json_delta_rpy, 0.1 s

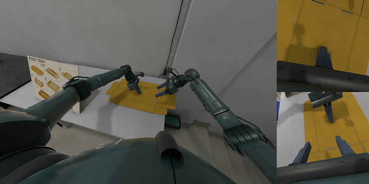R 542 -1 107, -1 71 -71, 100 -4 -6, 70. L 589 132 18, 1 -45 -89, -100 -2 -1, 0. Base. Camera 106 20 535, 67 17 -72, 25 -97 0

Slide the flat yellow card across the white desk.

{"right": {"position": {"x": 1.8, "y": 4.2, "z": -2.7}}, "left": {"position": {"x": -12.3, "y": -3.8, "z": -0.4}}}
